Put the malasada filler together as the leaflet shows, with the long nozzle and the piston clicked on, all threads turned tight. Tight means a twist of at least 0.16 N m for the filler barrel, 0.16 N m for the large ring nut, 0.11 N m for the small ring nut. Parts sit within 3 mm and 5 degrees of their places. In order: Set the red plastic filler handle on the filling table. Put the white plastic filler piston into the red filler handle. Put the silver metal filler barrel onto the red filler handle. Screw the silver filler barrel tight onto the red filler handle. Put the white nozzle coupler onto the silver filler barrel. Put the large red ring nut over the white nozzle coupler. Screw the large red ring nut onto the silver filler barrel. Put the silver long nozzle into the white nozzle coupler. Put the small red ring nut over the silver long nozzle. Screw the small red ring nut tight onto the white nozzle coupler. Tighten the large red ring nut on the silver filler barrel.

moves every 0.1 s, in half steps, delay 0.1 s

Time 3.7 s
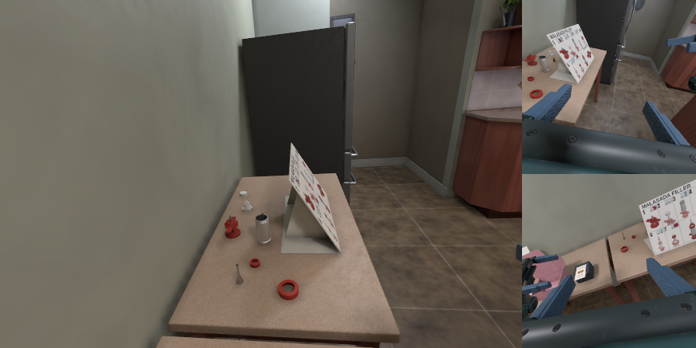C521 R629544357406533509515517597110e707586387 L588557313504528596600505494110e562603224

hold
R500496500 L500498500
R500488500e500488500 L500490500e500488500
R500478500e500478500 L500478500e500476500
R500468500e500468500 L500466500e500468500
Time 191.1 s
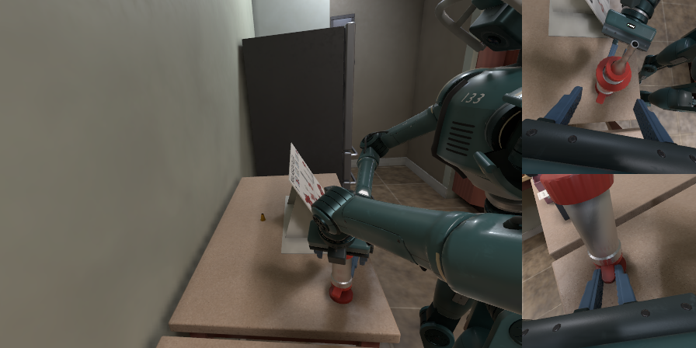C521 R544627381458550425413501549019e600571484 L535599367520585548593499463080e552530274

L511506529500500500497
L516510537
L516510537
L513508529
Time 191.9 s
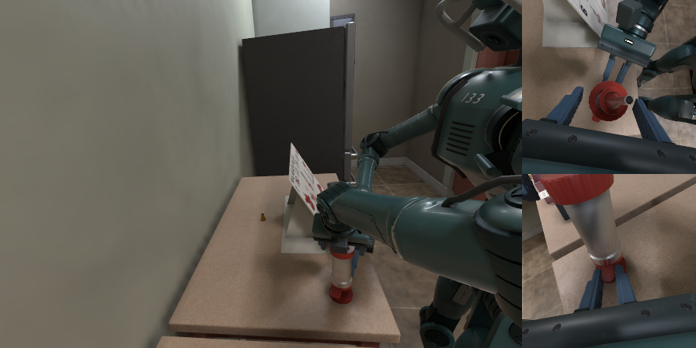C521 R544627381458550425413501549019e600571484 L539601377520585548593499463077e544529281

L500500500500500500492
hold
L500500500500500500492
L500500500500500500492
L500500500500500500492
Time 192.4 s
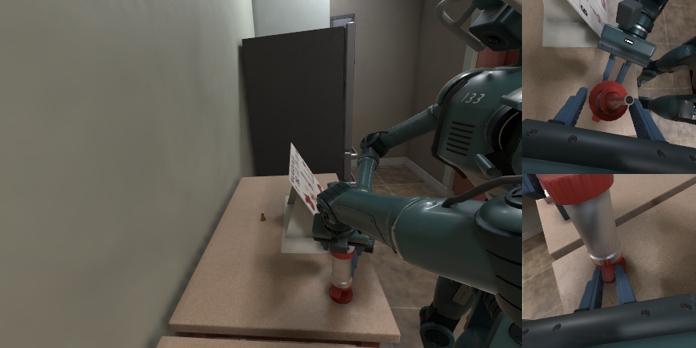C521 R544627381458550425413501549019e600571484 L539601377520585548593499463065e544529281

L500500500500500500492
L500500500500500500492
hold
L500500500500500500492
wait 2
L500500500500514500500
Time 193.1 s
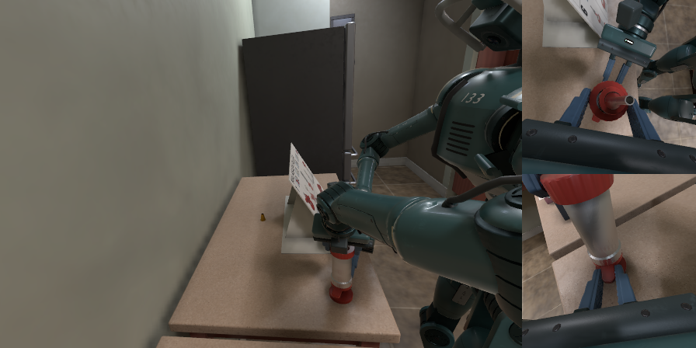C521 R544627381458550425413501549019e600571484 L539601377520585548593499463056e544529281

L502500500500528500500
L504500500500534500500
L504500500500534500500
L502500498500522500500
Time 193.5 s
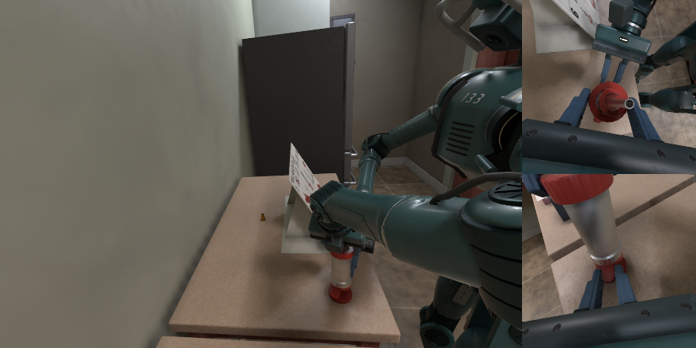C521 R544627381456550426414501551019e602573484 L539601377526585545587500450057e542529283

L502500500500510498500
hold
hold
L502500500500516500500
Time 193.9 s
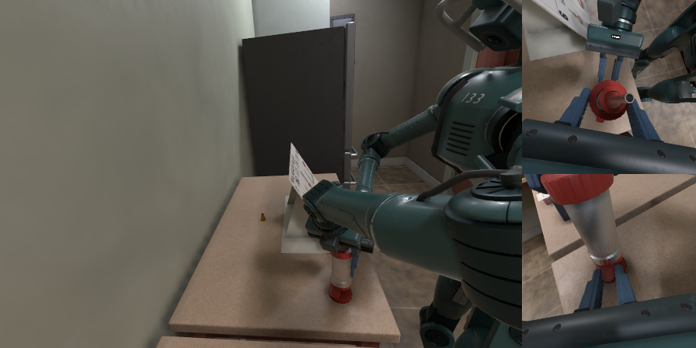C521 R544627381457550425413501550019e601572484 L539601377530585542582500443056e541529285

L504500500500528500500
L504500502500532500500
L504500502500532498500e480492526
L504502500500524498500
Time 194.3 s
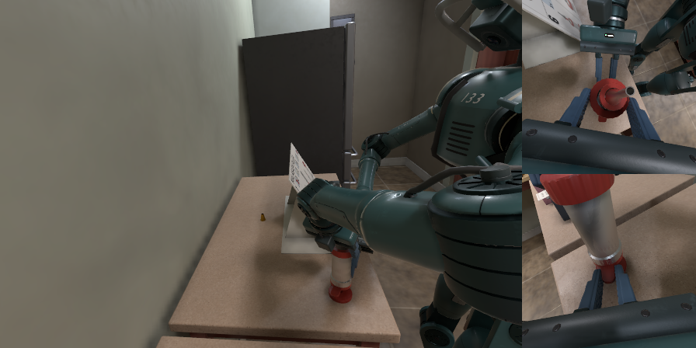C521 R544627382456550425414500551020e602573485 L539601377535586538573500432056e539529287

hold
hold
L502502498498506500514
hold
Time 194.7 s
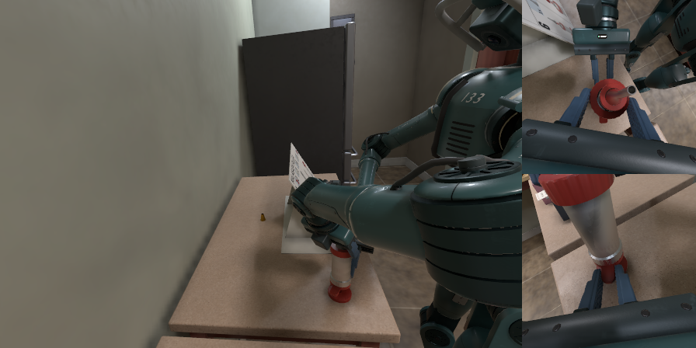C521 R544627382456550425414500551020e602573484 L539601377539585535567500426056e537528290

hold
hold
hold
hold
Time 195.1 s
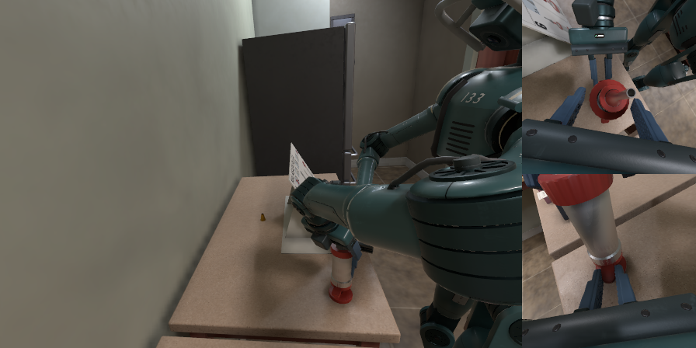C521 R544628381458551425413501549019e600571484 L539602377540586533565499424070e537528290

L491496491500500500503
L480492482500500500508
L474488476
L469488475500500500503
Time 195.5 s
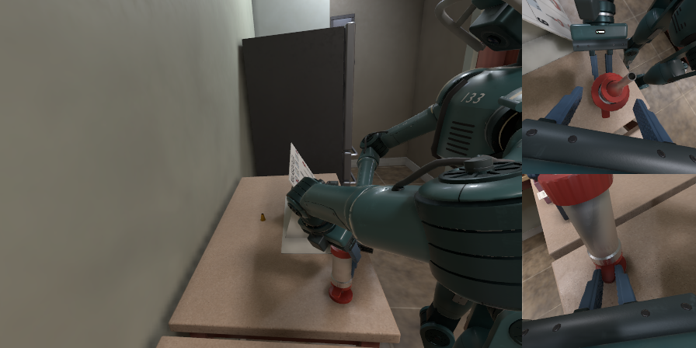C521 R544628381458551425413501549019e600571484 L537600374540586533565499424078e538528289

L474490478
L480490484
L491476493
L498458498498496500492
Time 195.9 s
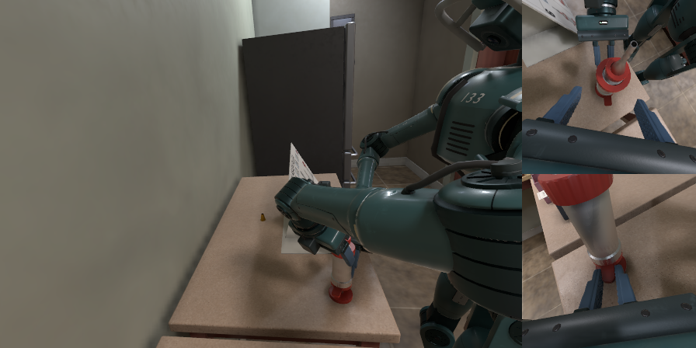C521 R544628381458551425413501549019e600571484 L532598370540586533565499424081e540528286

L505438506486478499500
L511426509470458499500
L513432513460438500492e495452515
L515444515454424502500e490444525
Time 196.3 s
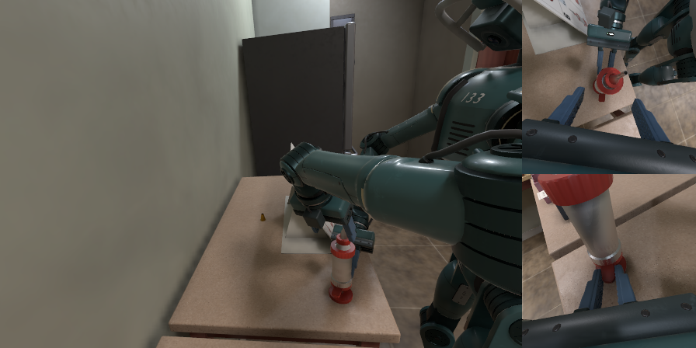C521 R544628381458550425413501549019e600571484 L533584371532590528581489442069e541524286

L517458514454416506492e487444533
L517472514459412510500e484448546
L517486514465414513496e484448548
L515496513471422515500e487450551
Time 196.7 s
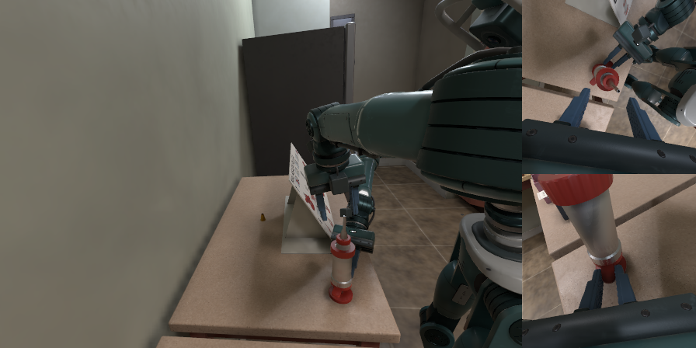C521 R544628381458551425413501549019e600571484 L536575375513599511599486507053e538511293

L511500509479438514500
L507500505487456511500
L504500504495478507500
hold
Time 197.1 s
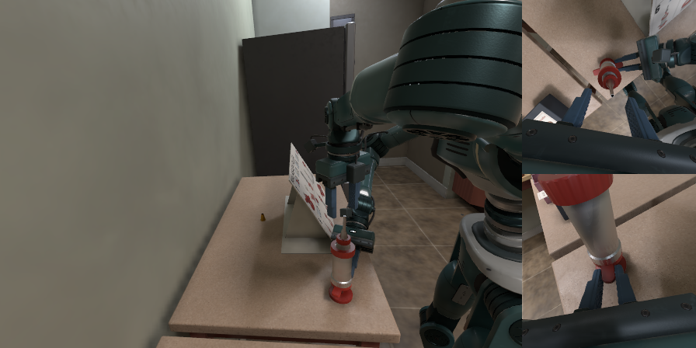C521 R544628381458550425413501549019e600571484 L539575376501600500588500547053e536503302

L500500500500498500500
hold
hold
L502516500
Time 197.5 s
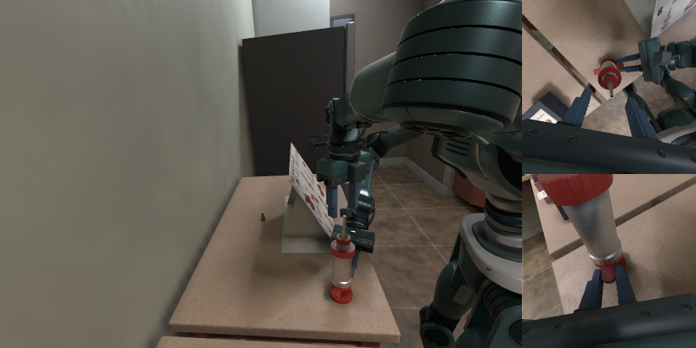C521 R544628381458551425413501549019e600571484 L539575376500600500587500549053e536502303

L506536501500500500496
L506554501
L502562500500500500496
L500560500
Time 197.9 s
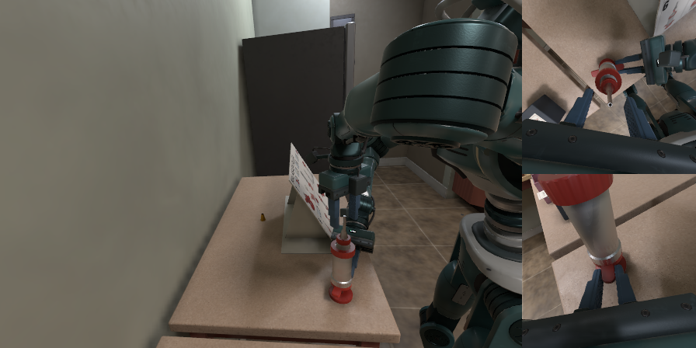C521 R544628381458551425413501549019e600571484 L540584377500600500587500549046e534505305

L500554500e487520513
L500538500e493508511
L500524500
L500510500
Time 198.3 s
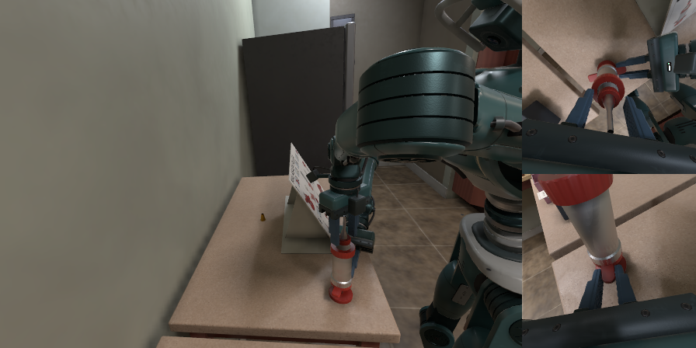C521 R544628381458550425413501549019e600571484 L540594376500600500587500549046e531509308

hold
hold
L500500500500500500494
hold
L500500500500500500494
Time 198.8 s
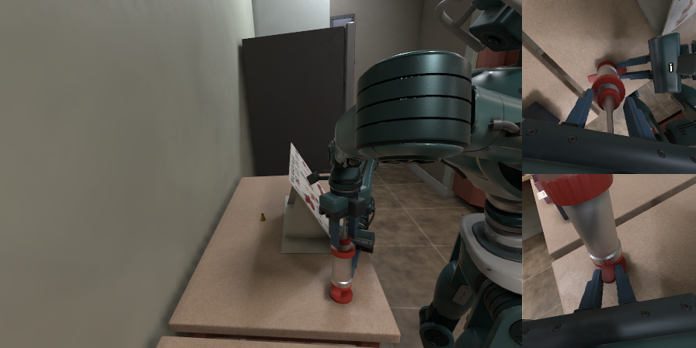C521 R544628381458551425413501549019e600572484 L540595376500600500587500549044e531509308

L500500500500500500494
L500500500500500500494
L500500500500500500494
hold
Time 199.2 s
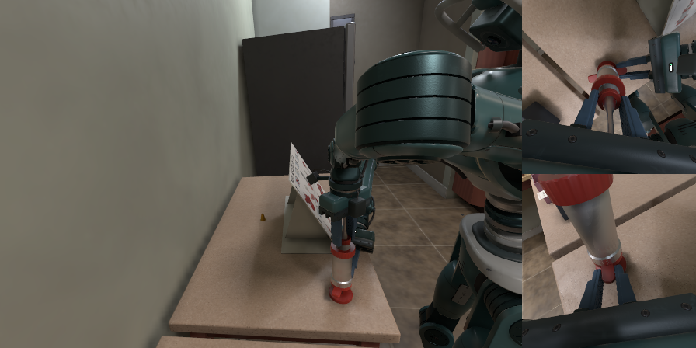C521 R544628381458550425413501549019e600572484 L540595376500600500587500549033e531509308

hold
L500500500500506500494
L500500500500528500500
L500500500500548500500
L500500500500536500500
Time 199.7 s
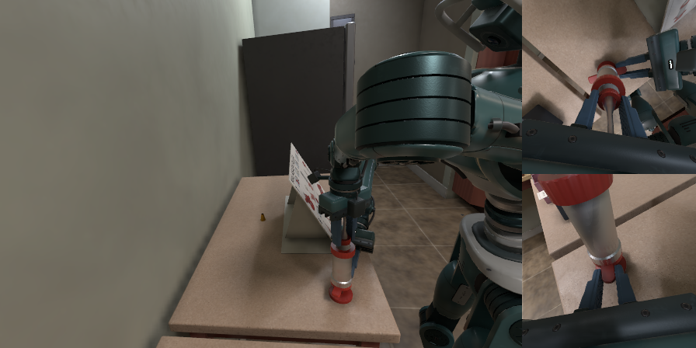C521 R544628381458551425413501549019e600572484 L540595376500600500592500540032e531510308

hold
hold
L500500500500518500500
L500500500500534500500
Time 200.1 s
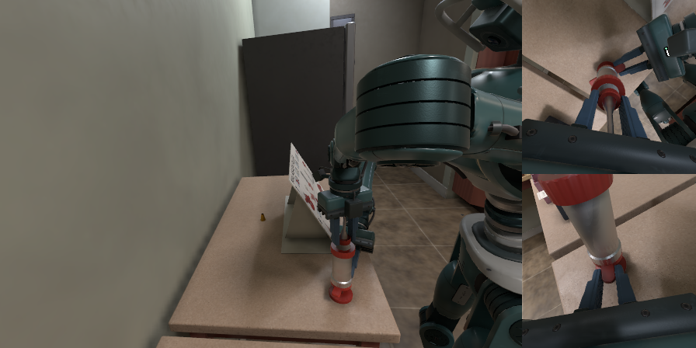C521 R544628381458551425413501549019e600572484 L540595377500600500597500525032e531510308

L500500500500524500500
hold
L500500500500502500500
hold
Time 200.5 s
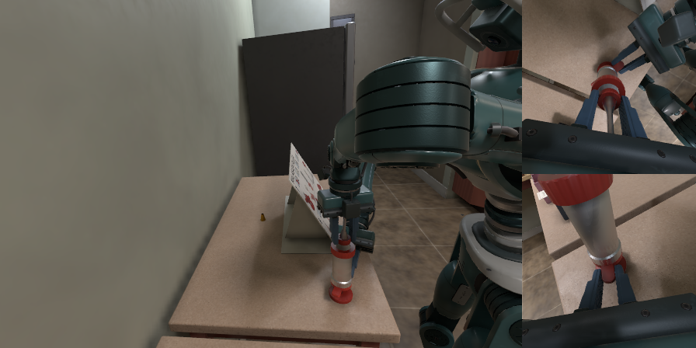C521 R544628381458551425413501549019e600572484 L540595376500600500600500509032e531511308

hold
L500500500500532500500e500496500
L500500500500560500500
L500500500502544500500
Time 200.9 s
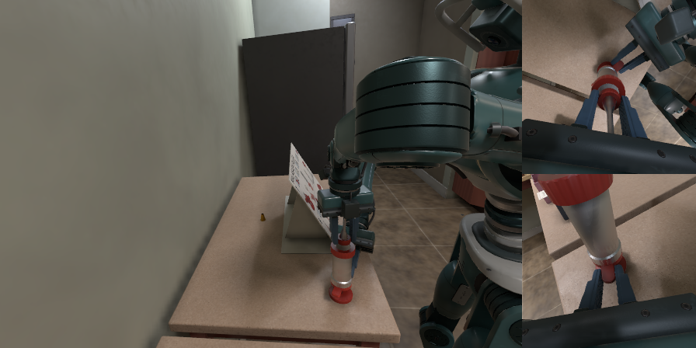C521 R544628381458551425413501549019e600571484 L539595376500600499600500498032e531510308

L500500500502516500500
hold
hold
L500500500500532500500
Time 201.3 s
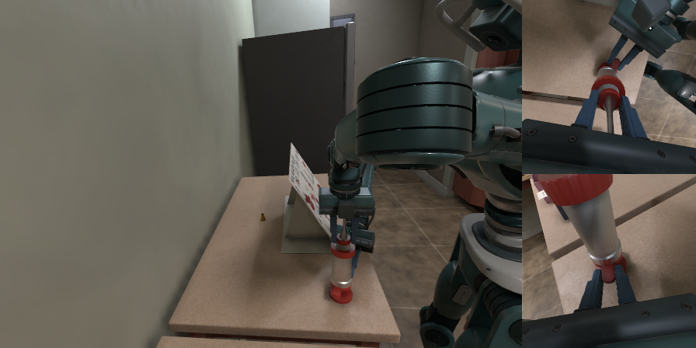C521 R544628381458551425413501549019e600571484 L539595376500600500598500478032e531511307

L500500500500560500500
L500500500500544500500e500496502
hold
L500500500500502500500
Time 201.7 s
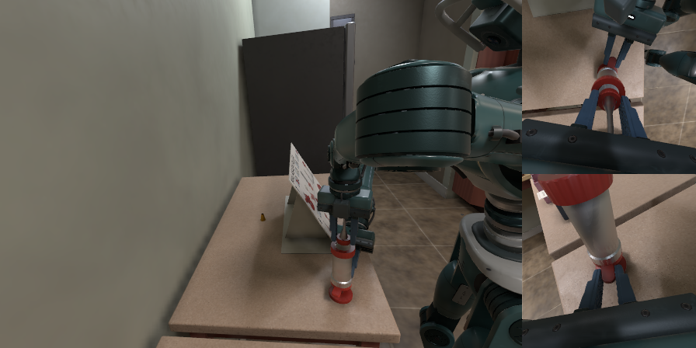C521 R544628381458551425413501549019e601571484 L539595376500600500587500452032e531511307

hold
L500500500500506500500
L500500500500532500500
L500500500500562500500
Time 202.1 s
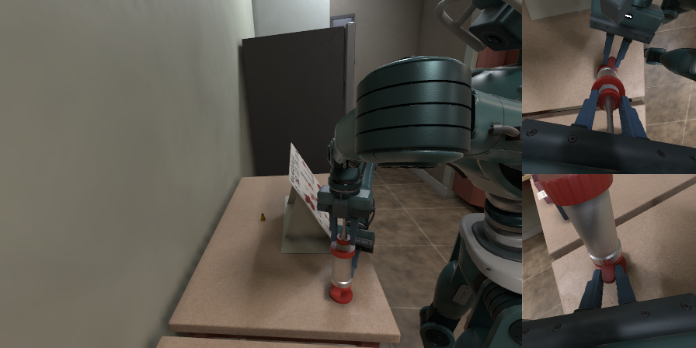C521 R544628381458551425413501549019e600571484 L539595376500600500586499449032e531510308

L502502500500576500500
L500502500500572500500e500500500
L500502500500544500500
L500502500500516500500
